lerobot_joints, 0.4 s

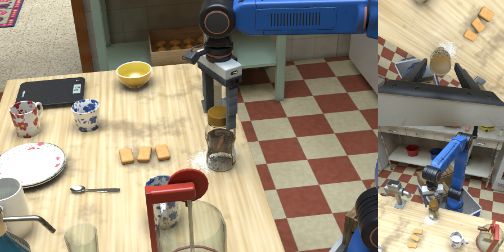R joints 57 -9 100 0 89 143, 516 -449 154, 0 0 -100, -35 -94 0, 90. Camera 1529 319 946, -64 -55 -54, -63 78 -5
{"j1.pos": 57.1, "j2.pos": -8.5, "j3.pos": 99.5, "j4.pos": 0.1, "j5.pos": 88.6, "j6.pos": 143.2, "grip.pos": 70}

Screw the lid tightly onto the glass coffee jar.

{"j1.pos": 57.1, "j2.pos": -8.5, "j3.pos": 98.5, "j4.pos": 0.1, "j5.pos": 89.7, "j6.pos": 143.2, "grip.pos": 70}
